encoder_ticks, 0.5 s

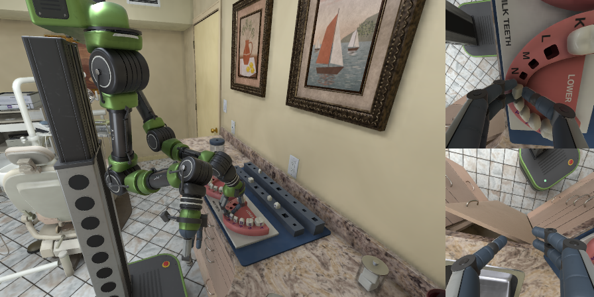R joints 51 -17 133 -37 -97 -123, 201 -476 132, 0 0 -100, 49 87 0, 41, tips 0 -29 146, 12 28 146, -12 28 147. L joints -60 32 61 -29 -73 -125, 413 -279 63, -9 3 -100, 98 -14 -9, 4, tips 0 10 143, 12 -13 146, -12 -10 145. Torso joints 721. Base. Camera 108 -921 634, 35 86 -37, 93 -38 1
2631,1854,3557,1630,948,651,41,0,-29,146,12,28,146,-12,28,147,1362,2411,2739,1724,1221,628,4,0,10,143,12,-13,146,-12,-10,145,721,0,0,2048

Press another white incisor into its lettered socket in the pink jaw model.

2630,1858,3555,1629,944,648,41,0,-30,146,12,28,147,-12,28,146,1361,2412,2714,1720,1236,641,0,0,-6,135,12,4,139,-12,5,139,719,0,0,2048
